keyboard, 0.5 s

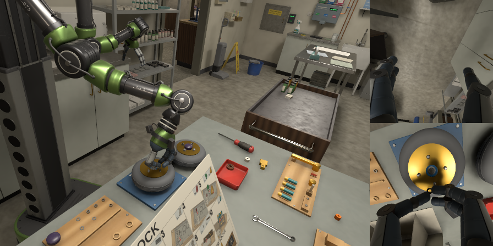R -18 544 624, 0 100 0, 67 0 74, 1, tips 0 -10 129, 12 9 131, -12 6 129. L -275 454 1492, 7 99 12, -92 1 40, 126, tips 0 75 145, 12 -74 147, -12 -74 147. Base. Camera 648, 6 50 86, 99 -12 0

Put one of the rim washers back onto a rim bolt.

R> d10 w8 q3 x1
